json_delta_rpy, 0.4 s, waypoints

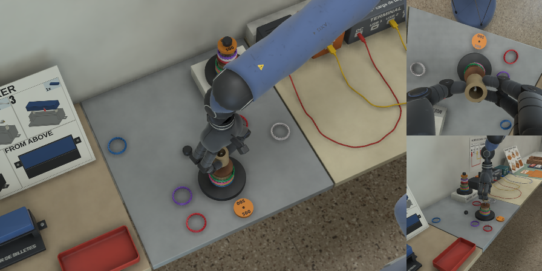R 632 43 133, 0 0 -100, 0 100 0, 28, tips 0 -25 158, 15 24 160, -15 26 160. Base. Camera 46 493 1584, 40 -27 -88, -61 -79 -3

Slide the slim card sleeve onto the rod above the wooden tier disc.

{"arm": {"position": {"x": -1.0, "y": 0.6, "z": -13.6}, "rotation": {"roll": 0.2, "pitch": -0.3, "yaw": 0.1}, "grip": 0.09, "thumb": {"thumb_x": 0.0, "thumb_y": 6.3, "thumb_z": -2.8}, "index": {"index_x": 0.0, "index_y": -5.3, "index_z": -2.1}, "middle": {"middle_x": 0.0, "middle_y": -6.3, "middle_z": -2.3}}, "base": {"forward": -0.1, "left": 0.0, "turn_left": 0.0}}
